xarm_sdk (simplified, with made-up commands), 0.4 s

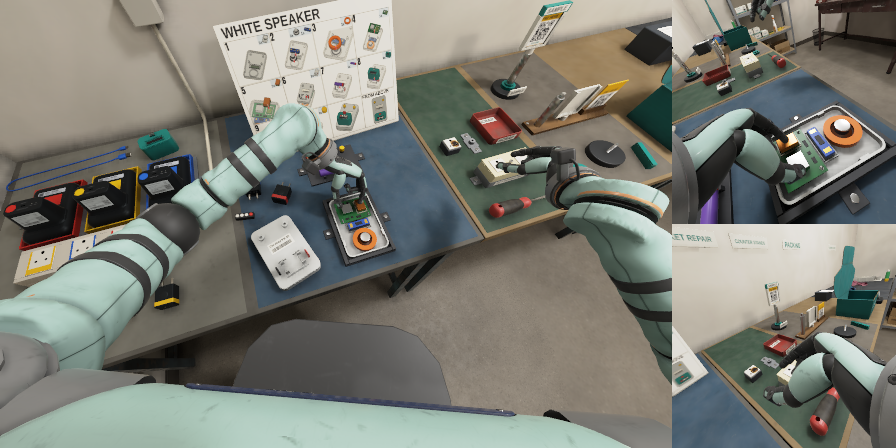R 493 -302 162, 59 53 -61, 67 -74 0, 19, tips 13 17 104, 13 62 106, 5 36 62. L 455 -1 44, -46 -7 -88, -37 92 12, 23, tips 13 -15 104, 13 -64 105, 5 -36 62. Base. Head 4 54. Camera 133 4 539, 47 4 -88, 7 -100 -1
right.set_servo_cartesian([493.2, -301.9, 162.4, 179.8, -52.3, 42.0])
right.set_gripper_position(205)
right.move_thumb(12.7, 17.3, 104.3)
right.move_index(12.5, 62.3, 105.5)
right.move_middle(4.8, 36.2, 61.9)
left.set_servo_cartesian([455.0, -0.7, 44.0, 172.5, -26.8, -154.8])
left.set_gripper_position(239)
left.move_thumb(13.0, -14.8, 104.3)
left.move_index(13.3, -63.7, 105.5)
left.move_middle(5.2, -36.3, 62.2)
base.move(0.0, 0.0, 0.0)
head.move(4.1, 54.2)

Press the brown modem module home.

right.set_servo_cartesian([493.0, -302.0, 162.5, 179.8, -52.2, 42.0])
right.set_gripper_position(207)
right.move_thumb(12.7, 17.8, 104.4)
right.move_index(12.5, 62.0, 105.5)
right.move_middle(4.7, 36.5, 61.7)
left.set_servo_cartesian([454.1, -0.5, 27.9, 172.4, -26.8, -154.8])
left.set_gripper_position(244)
left.move_thumb(13.1, -15.4, 104.3)
left.move_index(13.1, -63.4, 105.6)
left.move_middle(5.2, -36.3, 62.4)
